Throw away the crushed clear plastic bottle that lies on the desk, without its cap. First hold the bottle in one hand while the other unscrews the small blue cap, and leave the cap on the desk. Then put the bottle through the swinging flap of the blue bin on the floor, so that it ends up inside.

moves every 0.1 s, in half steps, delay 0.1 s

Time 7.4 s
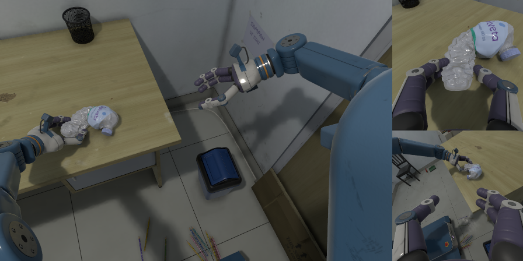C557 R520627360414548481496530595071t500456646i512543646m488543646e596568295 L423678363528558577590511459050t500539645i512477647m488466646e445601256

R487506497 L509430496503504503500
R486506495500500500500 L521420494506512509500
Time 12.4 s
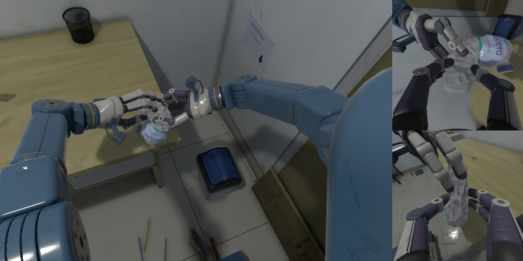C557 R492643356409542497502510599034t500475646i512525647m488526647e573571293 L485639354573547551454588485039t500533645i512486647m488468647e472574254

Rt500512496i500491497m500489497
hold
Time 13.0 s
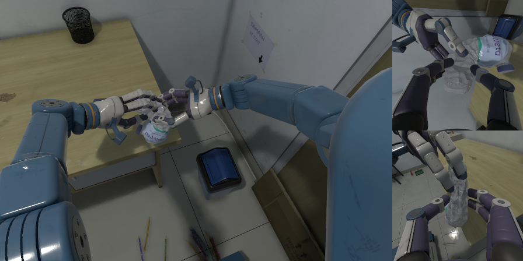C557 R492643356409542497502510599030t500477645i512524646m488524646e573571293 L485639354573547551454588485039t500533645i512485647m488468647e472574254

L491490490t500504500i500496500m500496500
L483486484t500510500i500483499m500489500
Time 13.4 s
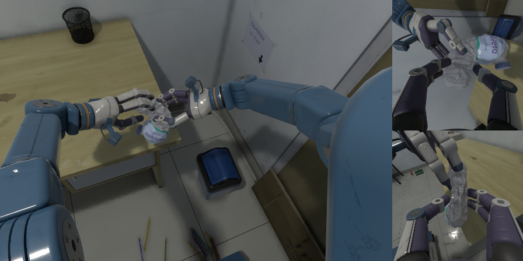C557 R492643356409542497501510599029t500477645i512524646m488524646e573571293 L482637353573546551454588485054t500540646i512476647m488461647e470574252

R501494498501498502500 L457470472507506504500t500503500m500497500
R499478504503490505500 L458472480521516509500
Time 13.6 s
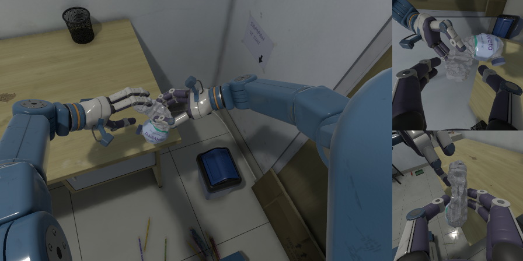C557 R492643356409542497501510600029t500478645i512524646m488524646e573571293 L478634350573546551454588486077t500549645i512458647m488452647e468573250

R501460512507482511500 L463478493533528516500i500498499
R510444522512474515500 L475490507542536520500
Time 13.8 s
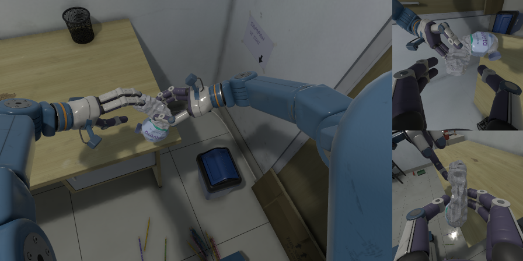C557 R492640357408540494497508600029t500478645i512524646m488524646e573572294 L473631349574545550450587497075t500547645i512455647m488454647e464573248

R519438526515468517500 L485498514547540523500t500499500
R533442524516466514500 L495504514547538521500
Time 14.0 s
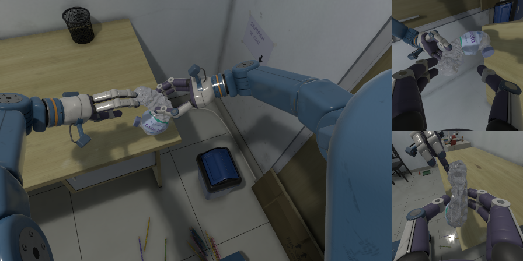C557 R493635359407535486486503599029t500478645i512524646m488524646e575574297 L471631350578543546445581517075t500547645i512455646m488454647e461576250

R545448521516468512500 L499506511546536519500
R552458517515472509500 L504508509541532516500
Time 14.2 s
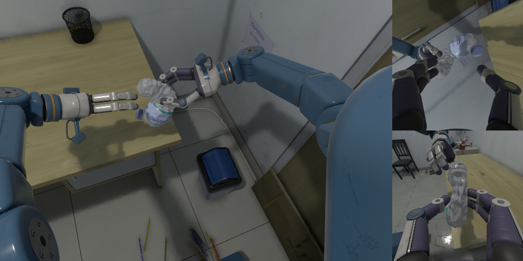C557 R496629362408532477474497597029t500478645i512524646m488524646e578577301 L470632352581542542443572539074t500546646i512455646m488454647e460581253

R554468515514476505500 L513512509537528513500
R551478511511480503500 L525518510529524509500
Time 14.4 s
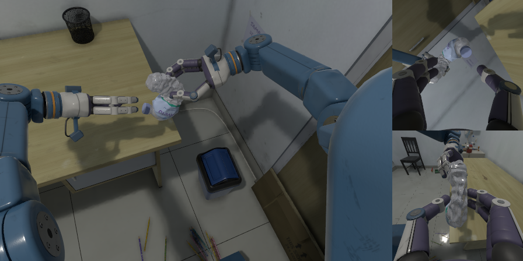C557 R502625364410531469465491593029t500478645i512524646m488524646e581580304 L471633353583541538444562555074t500546645i512455646m488454647e459585256

R545484507508484500500 L538520511522518506500
R529492501506492500500 L542520510513508503500
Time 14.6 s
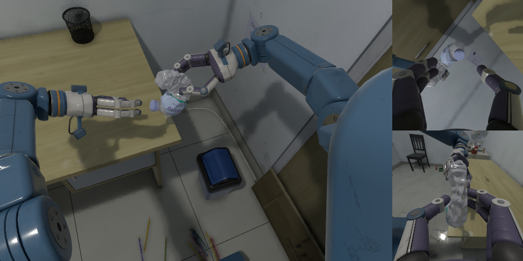C557 R507623366412531464459487590029t500478645i512524646m488524646e583583307 L473635355585539535448555565074t500546645i512455646m488454647e460589260

L539514506504502501500
R502496493500500500500 L525508502
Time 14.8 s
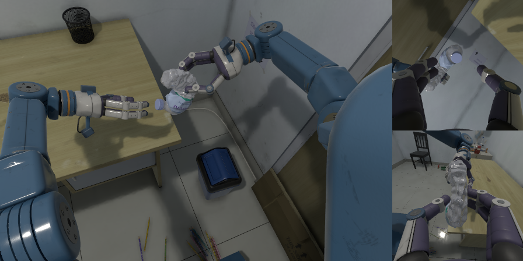C557 R509623366413532463457486589029t500478645i512524646m488524646e584585308 L477637357585539535449552568074t500546646i512455646m488454647e461591261

L512502497
hold
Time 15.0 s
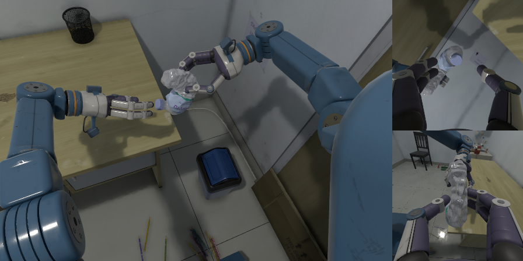C557 R509622366413532462456486589029t500478645i512524646m488524646e584585308 L479638358585539534449552568074t500546646i512455646m488454647e463592263

R502500493
L506498492t500494500i500506500m500506500
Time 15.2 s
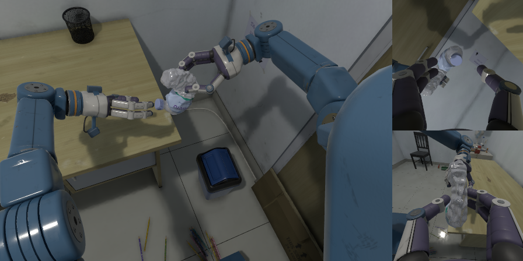C557 R509622366413532462456486589029t500478645i512524646m488524646e584585308 L479638358585539534449552568074t500546646i512455646m488454647e463592263

L521504501501502504500t500488500i500512500m500512500
L537510509502506508500t500488500i500512500m500512500
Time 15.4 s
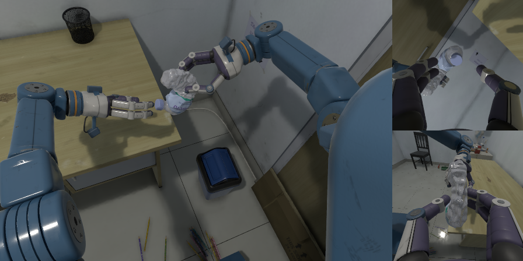C557 R509622366413532462456486589029t500478645i512524646m488524646e584585308 L480638358585539534449552568069t500543646i512457646m488457647e463591263

L544514511501506510500t500488500i500512500m500512500
L541514508500504508500t500498499i500502500m500502499
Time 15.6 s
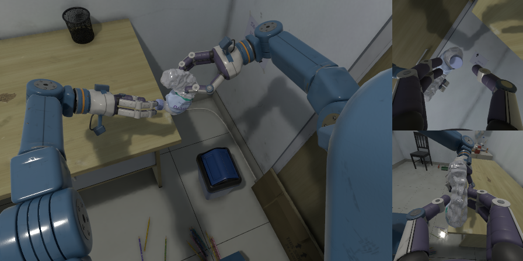C557 R509622366413532462456486589029t500478645i512524646m488524646e584585308 L484639360585542532449550570053t500535646i512465646m488465647e465593264

L536512505501502504500t500494499i500505500m500505499
L531512500t500499500i500501500m500501500
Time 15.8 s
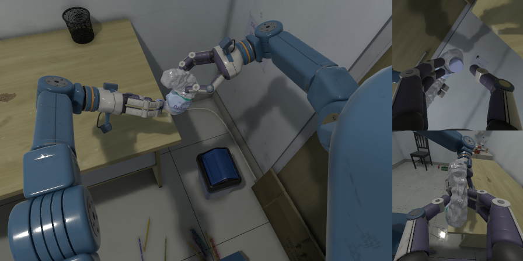C557 R509622366413532462456486589029t500478645i512524646m488524646e584585308 L488641361584544531448549570047t500532645i512468646m488468646e468594266

L520506497t500494500i500504500m500505500
Lt500491498i500506499m500507499
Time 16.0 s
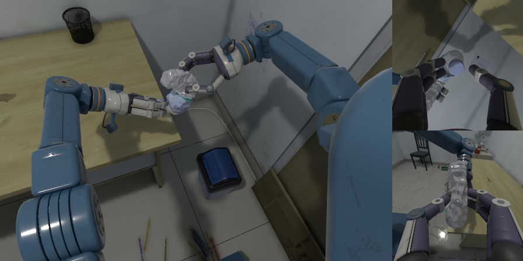C557 R509622366413532462456486589029t500478645i512524646m488523646e584585308 L490643362584544531448549571043t500530645i512470646m488470646e470594267

Lt500489497i500509498m500509498
Lt500490498i500508499m500508499
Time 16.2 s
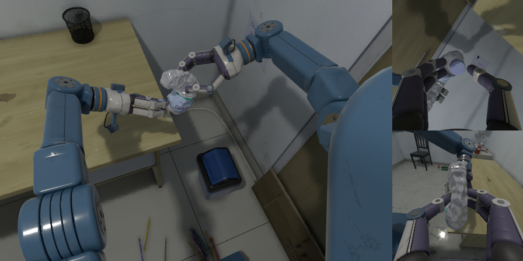C557 R509622366413532462456486589029t500478645i512524646m488523646e584585308 L490643362584544531448548571034t500525644i512473646m488474646e470594267

Lt500504502i500503501m500498501
Lt500505503i500502502m500497502
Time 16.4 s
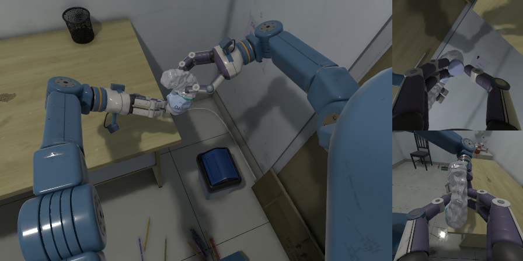C557 R509622366413532462456486589029t500478645i512524646m488523646e584585308 L490643362584544531448548571026t500520643i512477645m488478645e470594267

Lt500493498i500506499m500505499
Lt500477491i500516494m500517495
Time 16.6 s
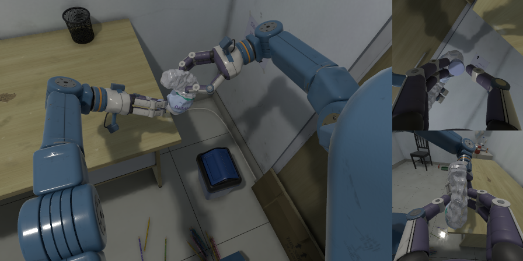C557 R509622366413532462456486589029t500478645i512524646m488523646e584585308 L490643362584544531448548571031t500525645i512478647m488476646e470594267

Lt500469485i500523491m500524491
Lt500478490i500518493m500517494
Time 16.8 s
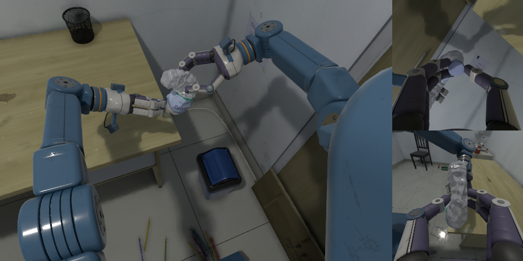C557 R509622366413532462456486589029t500478645i512524646m488523646e584585308 L490643362584544531448548571022t500519644i512480646m488480645e470594267

L504498491498500499500t500482493i500516495m500514496
L504498491489494497500t500481493
